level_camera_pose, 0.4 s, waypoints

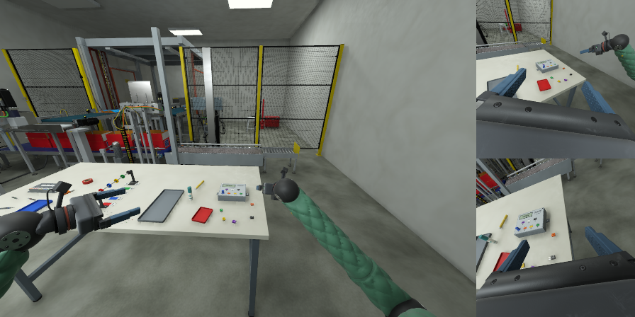R 157 439 668, -9 53 84, 99 13 3, 110. L -351 318 416, 61 19 77, 75 16 -64, 110. Camera 653, 0 38 92, 100 0 0
R539610417491553584599513503110 L412580354561519577575516436110

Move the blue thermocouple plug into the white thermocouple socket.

R509617441509571570595514473110 L412579354561519577575516436110
